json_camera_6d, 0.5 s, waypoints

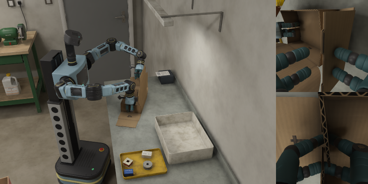R -51 140 2036, 4 84 53, 19 -53 82, 0, tips 19 0 127, 19 14 130, -19 6 103, -19 -5 104. L 2 -87 2211, -12 97 -19, 17 21 96, 34, tips 19 25 109, 19 -25 110, -19 -25 109, -19 25 109. Base. Camera 1222, -2 -85 -53
{"right": {"position": [-0.051, 0.140, 2.036], "rotation": [-0.980, -0.069, 0.186, 0.193, -0.531, 0.825], "gripper": 0.000, "thumb": [0.019, 0.000, 0.127], "index": [0.019, 0.014, 0.130], "middle": [-0.019, 0.006, 0.103], "ring": [-0.019, -0.005, 0.104]}, "left": {"position": [0.002, -0.087, 2.211], "rotation": [-0.979, -0.078, 0.188, 0.168, 0.212, 0.963], "gripper": 0.034, "thumb": [0.019, 0.025, 0.109], "index": [0.019, -0.025, 0.110], "middle": [-0.019, -0.025, 0.109], "ring": [-0.019, 0.025, 0.109]}, "base": [0.000, 0.000, 0.000]}

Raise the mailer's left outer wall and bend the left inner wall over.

{"right": {"position": [-0.051, 0.148, 2.041], "rotation": [-0.982, -0.082, 0.172, 0.189, -0.528, 0.828], "gripper": 0.000, "thumb": [0.019, 0.008, 0.123], "index": [0.019, 0.004, 0.126], "middle": [-0.019, -0.012, 0.089], "ring": [-0.019, 0.013, 0.089]}, "left": {"position": [0.012, -0.116, 2.229], "rotation": [-0.978, -0.087, 0.191, 0.186, 0.061, 0.981], "gripper": 0.062, "thumb": [0.019, 0.044, 0.125], "index": [0.019, -0.042, 0.125], "middle": [-0.019, -0.042, 0.125], "ring": [-0.019, 0.045, 0.127]}, "base": [0.000, 0.000, 0.000]}
